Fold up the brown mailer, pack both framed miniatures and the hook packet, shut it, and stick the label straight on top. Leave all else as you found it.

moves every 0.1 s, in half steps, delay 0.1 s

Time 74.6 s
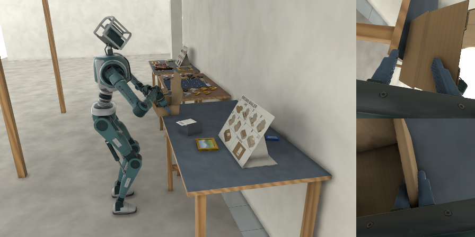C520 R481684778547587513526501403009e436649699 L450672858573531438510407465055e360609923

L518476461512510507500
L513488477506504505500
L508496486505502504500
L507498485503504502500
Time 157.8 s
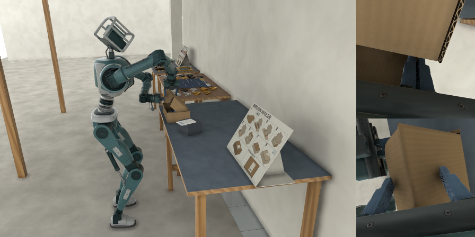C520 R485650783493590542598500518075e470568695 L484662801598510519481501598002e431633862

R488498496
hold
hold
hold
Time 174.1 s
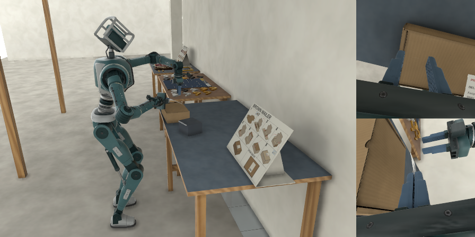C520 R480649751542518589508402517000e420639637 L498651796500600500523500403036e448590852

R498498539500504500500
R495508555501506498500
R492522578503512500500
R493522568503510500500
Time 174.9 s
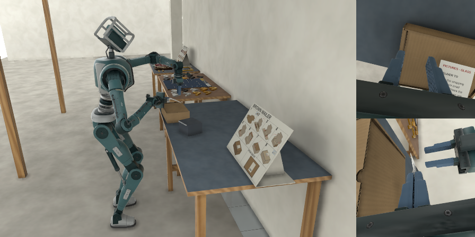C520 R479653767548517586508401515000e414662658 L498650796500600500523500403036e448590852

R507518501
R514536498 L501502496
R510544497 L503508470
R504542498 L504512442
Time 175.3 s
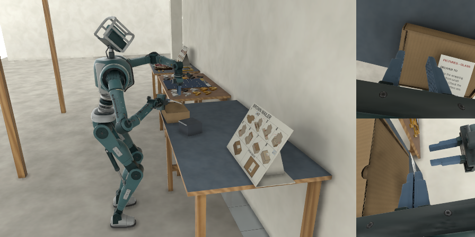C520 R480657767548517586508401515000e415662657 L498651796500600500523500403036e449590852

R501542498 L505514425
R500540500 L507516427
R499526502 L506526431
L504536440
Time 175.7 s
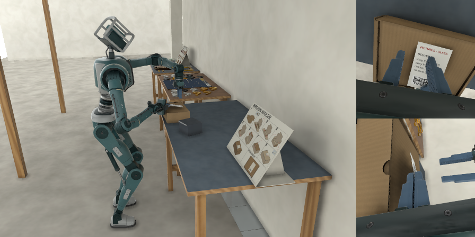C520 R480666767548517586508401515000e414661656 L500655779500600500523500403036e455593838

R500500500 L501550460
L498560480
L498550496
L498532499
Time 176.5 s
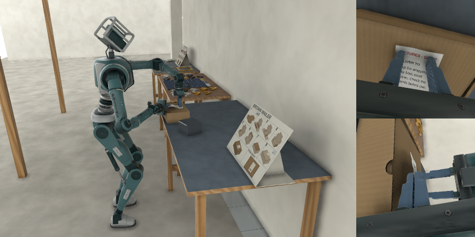C520 R481666767548517586508401515000e414661656 L499668773501600500523500403036e457600833

hold
R500498500497500500513
R500494500
hold
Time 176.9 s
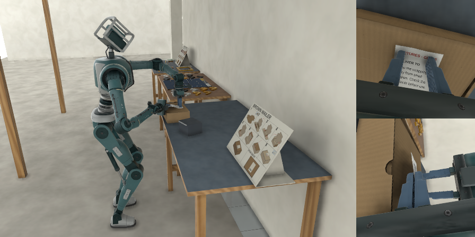C520 R481666767548517586509402515005e414661657 L499669773501600500523500403036e457600834

R498496499
R493498487
R488498473
R485492468
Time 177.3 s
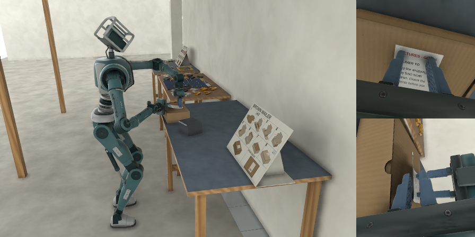C520 R479665765548518586508402516013e413660654 L499669773501600500523500403036e457600833

R483488469 L499506502
R485482470 L497496500
R487480475 L488486499
R491486485 L463484492
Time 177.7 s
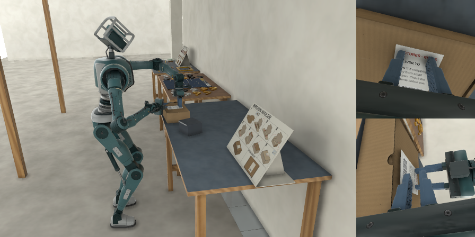C520 R476661758548518586509402516013e409655647 L499668773500600500523500403036e457599834

R497496495 L444490487
L455510490
L478524496
L493520499
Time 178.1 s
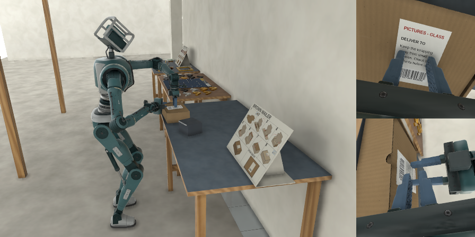C520 R475661758548518586509402516013e409654646 L490668771500600500523500403036e456598836

hold
L494494498
L487484497
L465482490e497480508
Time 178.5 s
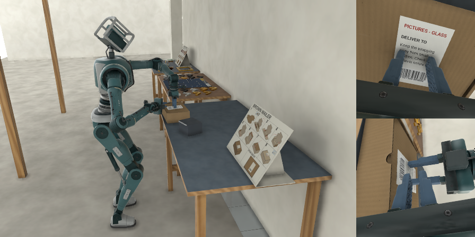C520 R475661758548518586509402516013e409654646 L489668771500600500523500403036e456599836

L444492487
L455510490500502500500
L478522496
L494520498
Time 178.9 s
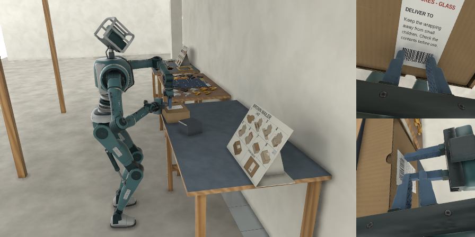C520 R475661758548518586508402516013e409655646 L480669769500600500522500403036e456597838

R500500500 L498508499
hold
hold
R496484459503500502500 L500462500
R496468418505502507500 L498424506
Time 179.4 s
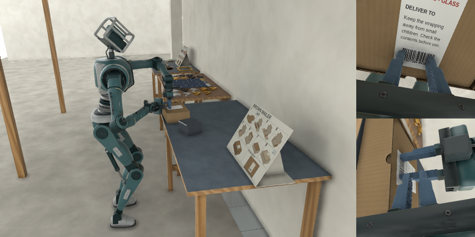C520 R475661758548518586508402516013e409655646 L480669769500600500522500403036e456598838

R508468399507502511500 L489414527
R525482400507500511500 L477432553
R542494398507502511500 L469452575
R548500393504506511500 L465464584
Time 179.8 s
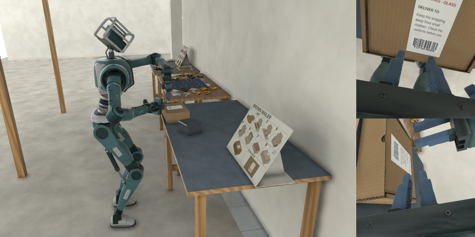C520 R478655736548517586515402511013e414621626 L477653776501600500522500402036e450589849

R543500389500510513500 L459470588
R538500390495512516500 L462472582
R535500387491518518500 L477482553
R532496388487524520500
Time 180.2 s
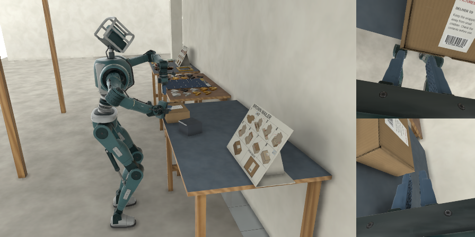C520 R486654712552523582526404510013e412598623 L469646794501600500522500402036e439587864

R530494384483532522500e470406502 L500502500
R527492381478538521500e464410507
R525486380476544517500
R521488385478546516500
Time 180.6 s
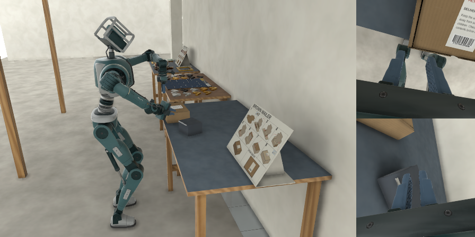C520 R492652687566541563543411513013e405579624 L469646795500600500522500402036e439586864

R514490417485536509500
R506496454492520504500
R508498471494512501500
R508498473494510501500
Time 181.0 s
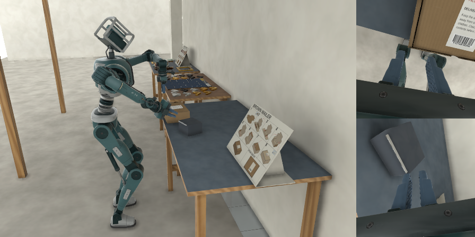C520 R494650672575550544551414511013e398578624 L468646795500600500522500402036e439586864

R505496474494510501500
R505496471496512502500e465534493
R505496474497510500500e467548494
R507496475497510500500e471540495
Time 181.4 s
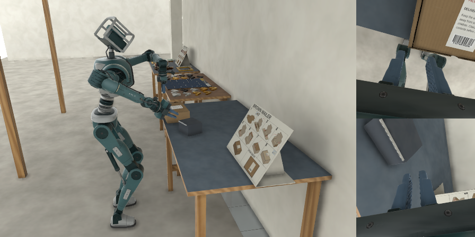C520 R495650665578552535553415509013e391585623 L469646795500600500522500402036e439586864

R508496471494512501500
R516492437493522499500
R526486401490532497500
R531486385490534497500
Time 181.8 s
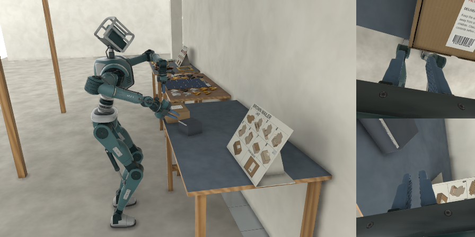C520 R497649658581553526553416507013e387590623 L469646795500600500522500402036e439586864

R536488383492532497500
R539488386494532495500
R538486396492532494500
R526490431494522495500e510524497
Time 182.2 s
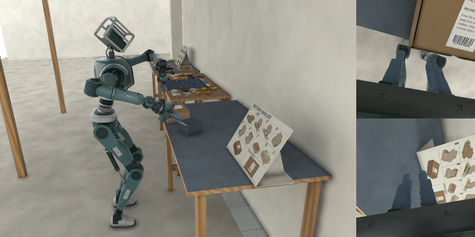C520 R505646631586551500551414498013e387595622 L469646795500600500522500402036e439586864

R511496473e501516498
hold
hold
hold
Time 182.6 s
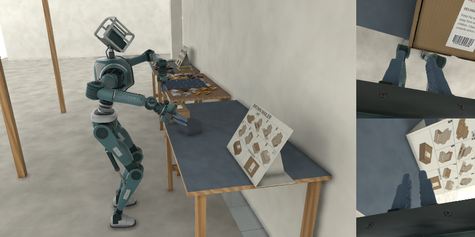C520 R507645625586550493550413496013e388597622 L469646795500600500522500402036e439586864

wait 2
B500497501
B500494501
B501491502
B501489503
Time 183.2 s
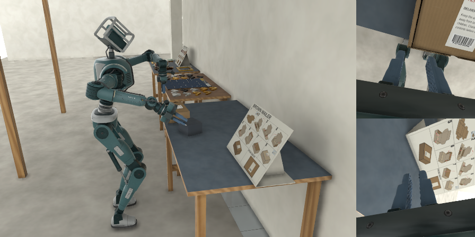C520 R508645623586550494550413496013e389597620 L469646793500600500522500402036e440586862

R500500500 B501486505
B501483505
B502481506
B502478506
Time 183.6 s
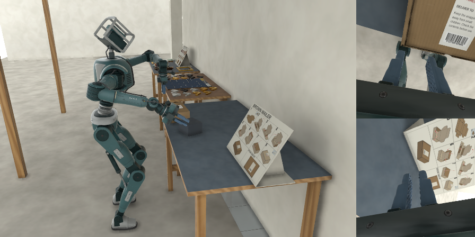C520 R511645619586550495550413497013e392597614 L470646788500600500523500403036e439586856

B502475507
B502473508
B503471509
B503469509
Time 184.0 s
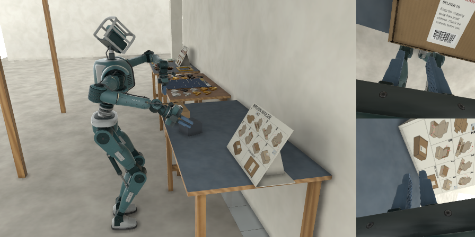C520 R515645612587550496550413498013e396597606 L471646781500600500525500403036e440586849

B503467509
B503466510
B503464511
B504462511
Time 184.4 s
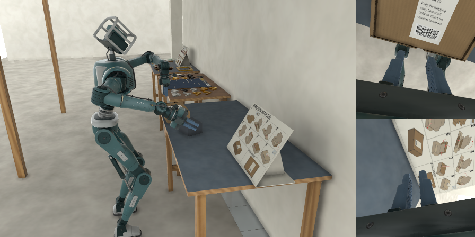C520 R522645603587550499550413499013e404597593 L473646770500600500528500404036e440586837

B504461511
B504460511
B503460512
B503460512
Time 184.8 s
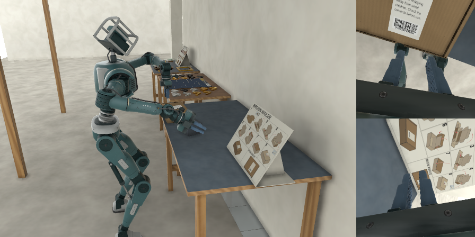C520 R533645590587550502550413501013e415597574 L477646756500600500531500405036e442586819

B504460512
B504459511
B504459511
B504460512
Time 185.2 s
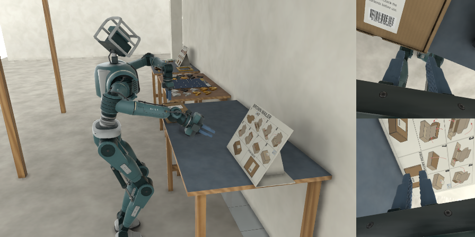C520 R541645580586550505550413503013e423597562 L481646744500600500534500406036e443586809

B504461512
B503462511
B503463511
B503464510
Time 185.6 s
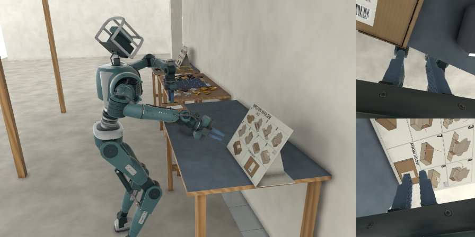C520 R552645568586550508550413504013e436597544 L486646730500600500538500407036e446586791

B503465510
B503467509
B503469509
B503471509
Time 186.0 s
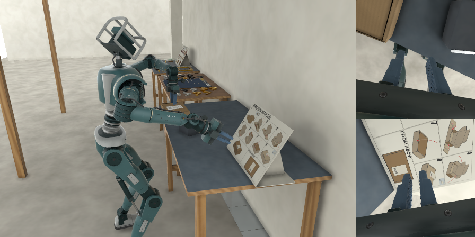C520 R560645560586550510550413506013e443597535 L489646720500600500540500408036e447586782

B502474508
B502476507
B502478506
B502480506
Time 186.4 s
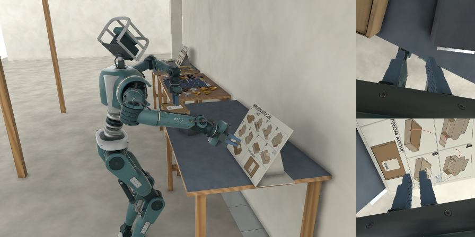C520 R567645554586550512550413507013e451597525 L493646711500600500542500409036e449586772

B501484505
B501487504
B501489503
B501492502
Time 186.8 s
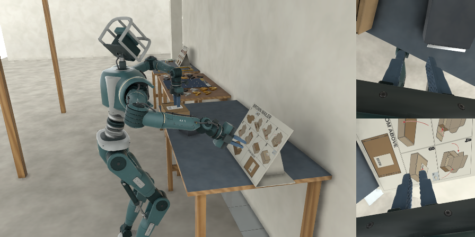C520 R571645549586550514549413508013e456597519 L495646706500600500544500410036e451586766

B501495501
hold
hold
hold
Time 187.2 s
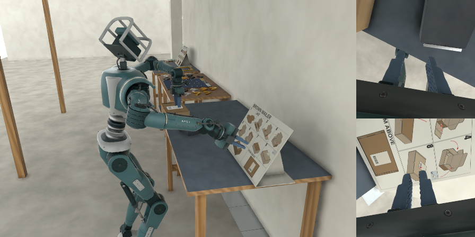C520 R573645548585550514549413508013e458597517 L496646704500600500544500410036e451586764

hold
R526498470500500500540
R551498441500498500540
R556498435500498500540e544478509
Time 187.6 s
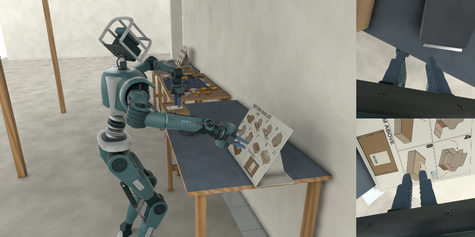C520 R576644544586550514549413508017e462594518 L496646704500600500544500410036e451586764

R546498444500500500540e535498507
R542494449500500500540
R552498444500500500540
R564506441500498500500
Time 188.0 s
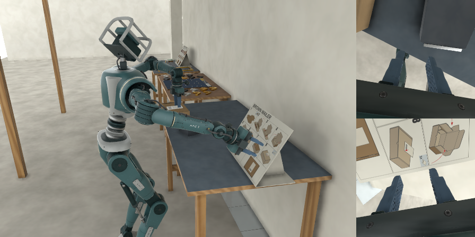C520 R587644532585550515549413508053e469595520 L496646704500600500544500410036e451586764

R575520452
R579530470
R554526486
R521512496
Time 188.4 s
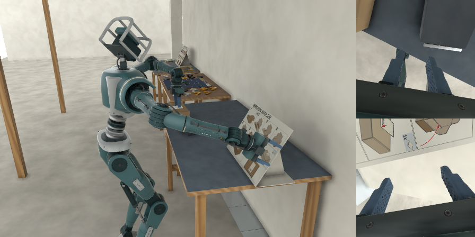C520 R602648523585550516549413508080e485600525 L496646704500600500544500410036e451586764

hold
hold
hold
hold
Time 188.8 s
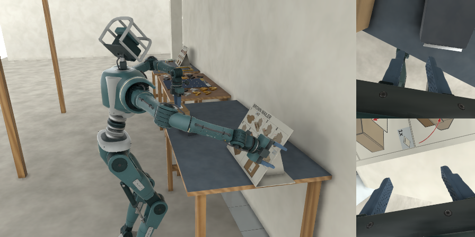C520 R603649522585550515549413508080e485600525 L496646704500600500544500410036e451586764

hold
R499502502
hold
hold
hold
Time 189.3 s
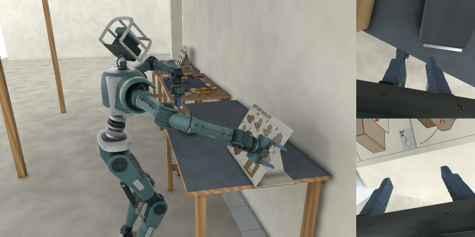C520 R603649523585550515549413508080e485600525 L496646704500600500544500410036e451586764

R520512503
R540522511
R543526523
R528520529
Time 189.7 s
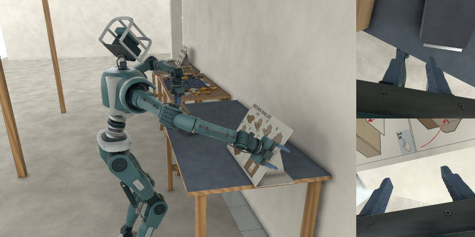C520 R608652524585550515549414508080e489601528 L496646704500600500544500410036e451586764

R510510533
R498504539
R492500549
R488500561
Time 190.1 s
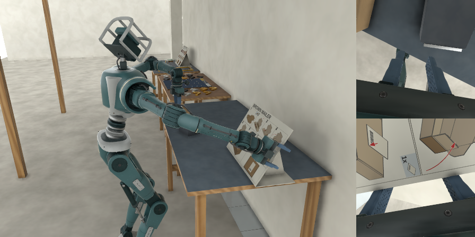C520 R610654533585550515549413508080e492602530 L496646704500600500544500410036e451586764

R488500561
R489498553e495492496
R490498548
R490500548
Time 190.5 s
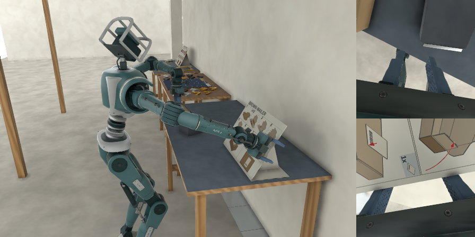C520 R608654544585550515549413508080e491600529 L496647704500600500544500410036e451586764

R491500551
R489500553
R489500560
R488500567
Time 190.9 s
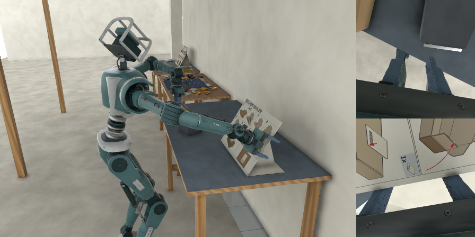C520 R606654555585550515550414508080e491600529 L496646704500600500544500410036e451586764

R487498571
R486498570
R489498553
R495500532
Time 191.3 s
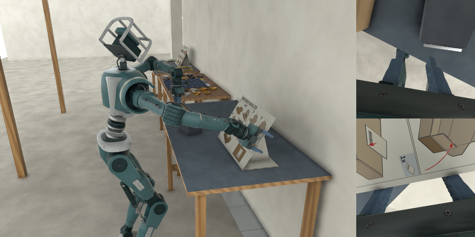C520 R603654569585550515550414508080e493601530 L496646704500600500544500410036e451586764

R497502513
hold
R500500500
hold
R500500500498500499500
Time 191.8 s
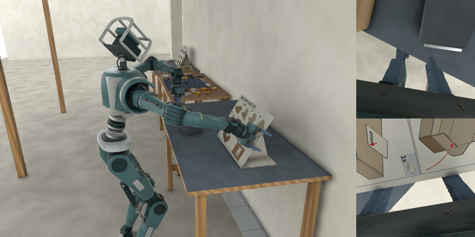C520 R603654572585550515550414508080e494601531 L496646704500600500544500410036e451586764

hold
R490492487
R470478461
R448464444
